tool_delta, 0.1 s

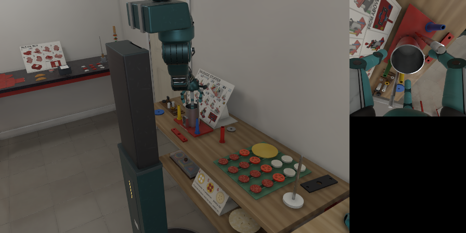R 73 737 1588, 0 100 0, -88 0 -48, 102, tips 0 -59 152, 52 30 152, -51 30 153. Base. Camera 906, -2 46 89, 100 5 0

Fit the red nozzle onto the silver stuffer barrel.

R499500497500500500501t500500500i501500500m500500500 B500500500
